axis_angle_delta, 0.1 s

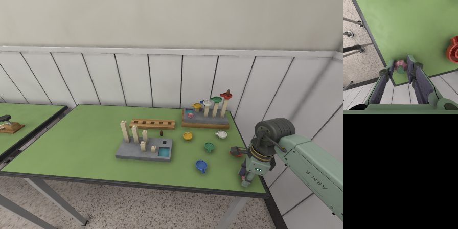R 488 -317 24, -1 0 -100, 87 -48 -1, 29. Base. Camera 243 -8 530, 80 -8 -59, -10 -100 0

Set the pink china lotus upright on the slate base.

position: 0.2 0.1 0.9; rotation: 0.83 -0.57 0.00 2.6; gripper: 2.3
